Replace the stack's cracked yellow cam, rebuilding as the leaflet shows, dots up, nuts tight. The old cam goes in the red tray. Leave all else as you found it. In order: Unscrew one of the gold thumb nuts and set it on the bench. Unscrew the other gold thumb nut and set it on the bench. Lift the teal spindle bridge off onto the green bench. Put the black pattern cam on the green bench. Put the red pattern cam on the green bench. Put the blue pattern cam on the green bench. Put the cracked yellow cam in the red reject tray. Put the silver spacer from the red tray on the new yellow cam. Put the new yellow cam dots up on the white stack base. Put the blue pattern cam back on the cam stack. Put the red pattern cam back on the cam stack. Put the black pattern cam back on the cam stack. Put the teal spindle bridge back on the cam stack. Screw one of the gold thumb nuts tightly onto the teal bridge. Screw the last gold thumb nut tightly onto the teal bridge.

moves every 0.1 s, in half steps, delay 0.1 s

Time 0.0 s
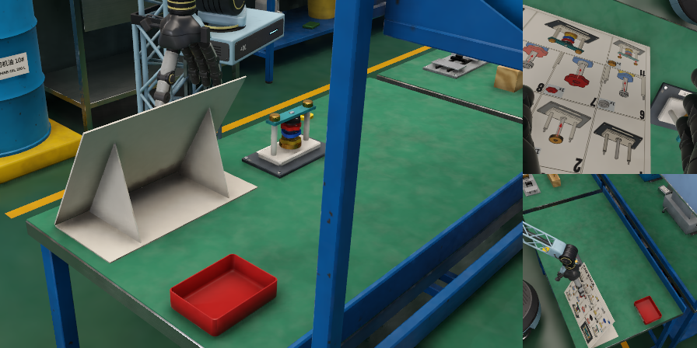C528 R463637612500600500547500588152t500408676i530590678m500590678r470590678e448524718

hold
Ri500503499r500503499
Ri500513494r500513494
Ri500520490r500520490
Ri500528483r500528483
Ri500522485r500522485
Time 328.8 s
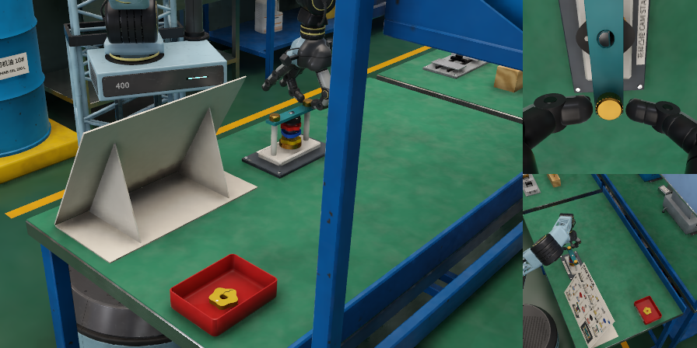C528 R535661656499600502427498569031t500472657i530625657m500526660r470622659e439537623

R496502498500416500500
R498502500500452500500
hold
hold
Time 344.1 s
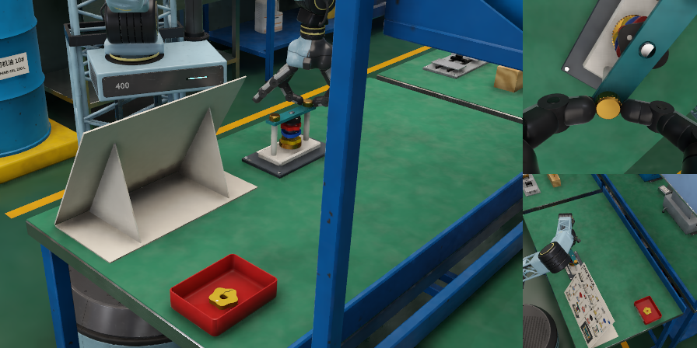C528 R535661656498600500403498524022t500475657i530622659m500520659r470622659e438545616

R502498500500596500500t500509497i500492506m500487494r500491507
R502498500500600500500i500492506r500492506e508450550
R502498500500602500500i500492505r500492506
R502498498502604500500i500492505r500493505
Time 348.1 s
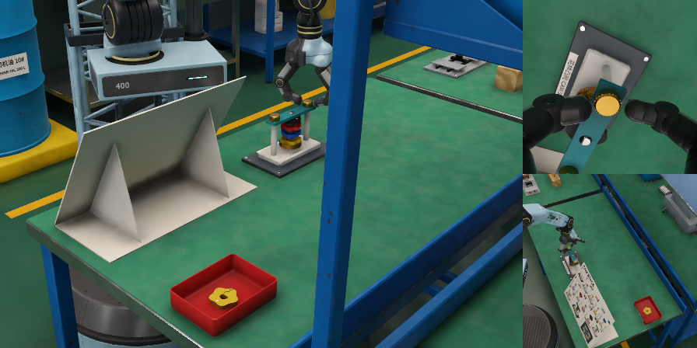C528 R536661655504600499596496472030t500471657i530606670m500524660r470612667e451511668

R500500500500402500500i500514490r500509492
R500500500500400500500i500511492r500506495
R502502502500398500500
R502502502498398500500i500502498
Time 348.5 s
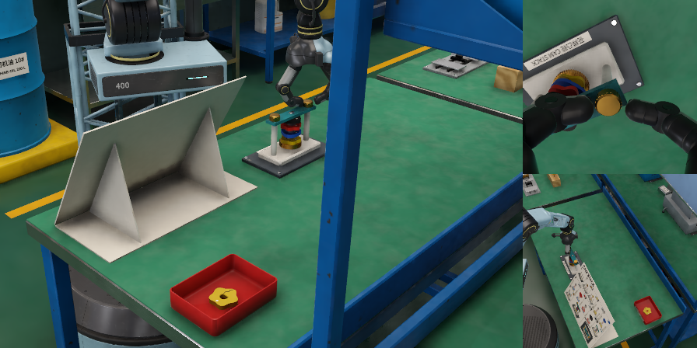C528 R536661655504600501591496542029t500472657i530623658m500525660r470624658e447514658

R500502502498398500500e483530439
R500500502498398502500i500501499
R500500500500396502500
R500500502500394500500
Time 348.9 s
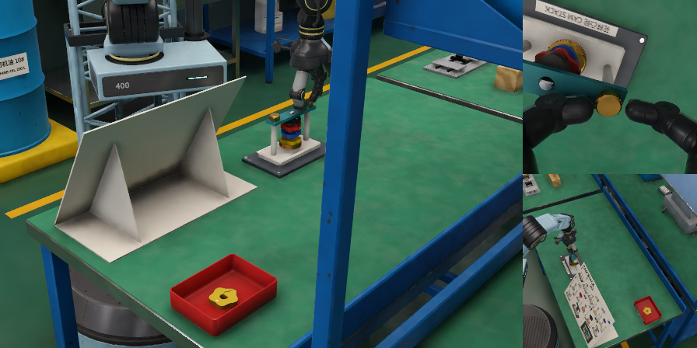C528 R536661655502600502539497592029t500472657i530625657m500525660r470625657e444520646

R498502504500394500500
R496502502500396500500
R498502502498398500500e487550436
R496500500498398500500
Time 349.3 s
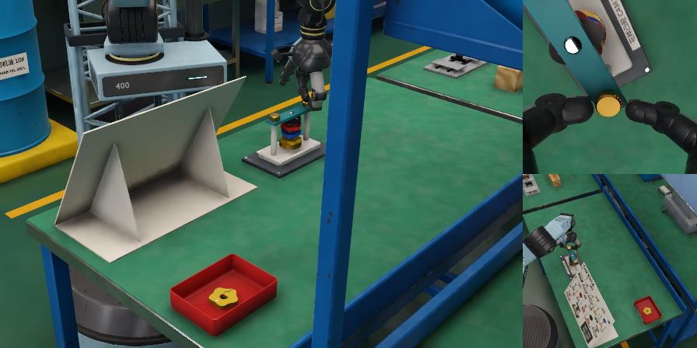C528 R536661656500600503465498594029t500472657i530625657m500525660r470624657e441528633

R496500502500398500500
R498502500500400500500
R498502500498402500500
R498502500498416500500e498546458
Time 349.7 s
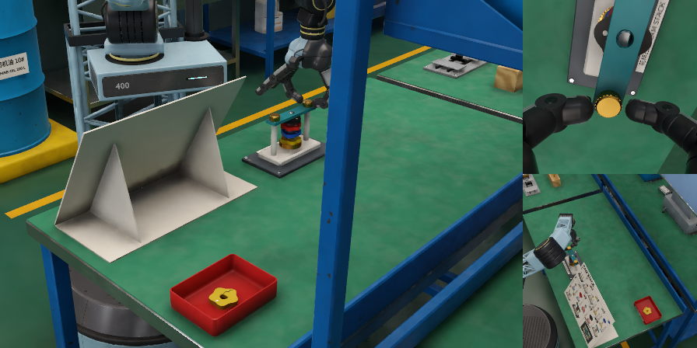C528 R535661656499600502412498547029t500472657i530625657m500525660r470624657e438539621

R498500500498452502500
hold
R500500502500500500500
hold
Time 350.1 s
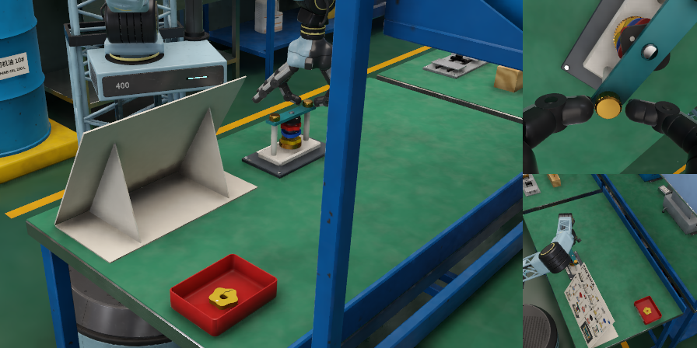C528 R535661656498600500402498518029t500472657i530625657m500525660r470624657e438545615

hold
R500498500500502500500t500503500m500498500
Rt500505500m500495500
R500498498500502500500
